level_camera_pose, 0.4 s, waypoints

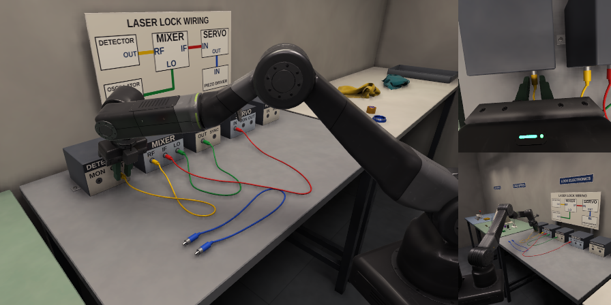R -293 415 709, -25 94 24, 70 0 72, 20. Base. Camera 462, 0 44 90, 100 0 0
R427604427475594524570500572020 B500500500

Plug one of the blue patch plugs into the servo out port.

R427603427475594524570500572034
